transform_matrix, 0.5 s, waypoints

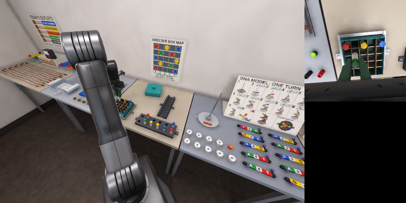R 607 -88 921, 0 0 -100, -76 -65 0, 17. Base. Camera -92 -36 1443, 67 -32 -67, -43 -90 0
matrix: 0.646 -0.763 0.001 0.607 -0.763 -0.646 -0.002 -0.088 0.003 0.000 -1.000 0.921; gripper: 0.017
base: 0.000 0.000 0.000

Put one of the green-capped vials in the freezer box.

matrix: 0.646 -0.763 0.004 0.606 -0.763 -0.646 -0.002 -0.089 0.004 -0.001 -1.000 0.905; gripper: 0.014
